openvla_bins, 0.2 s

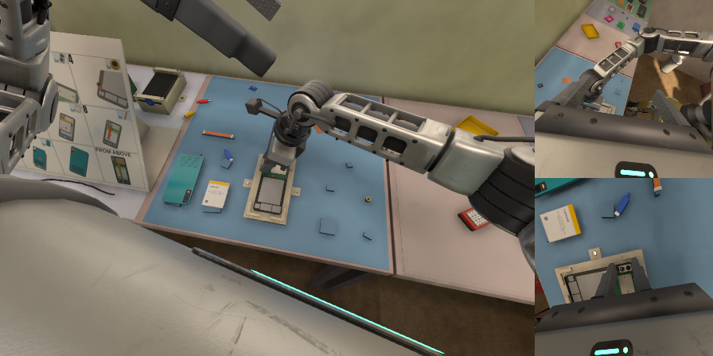R -2 -38 565, -36 41 84, 20 -85 49, 27. L -4 -144 224, 79 41 46, -6 79 -60, 110. Base. Head 22 60. Camera 502, 0 -50 -87

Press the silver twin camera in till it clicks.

128 127 127 128 128 128 63 128 128 128 128 128 128 255 128 128 128 128 128
